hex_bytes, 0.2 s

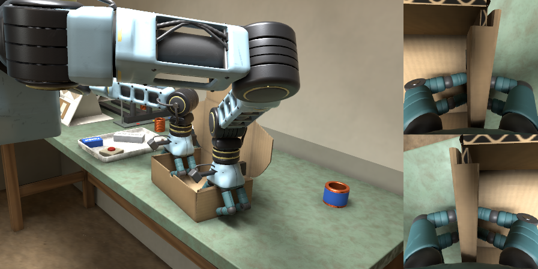R 71 455 778, 3 100 -7, -52 7 85, 3, tips 19 -7 106, 19 13 105, -19 13 105, -19 -7 105. L -50 455 976, -5 100 6, -52 -8 85, 6, tips 19 10 107, 19 -12 105, -19 -11 105, -19 10 104. Base. Camera 454, 1 32 95, 100 -4 0

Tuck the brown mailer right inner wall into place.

7FE7FF825800800800FFF80080080080080080080080080080080E7FC800800800800800800FA6800800800800800800800800800800800800800800800
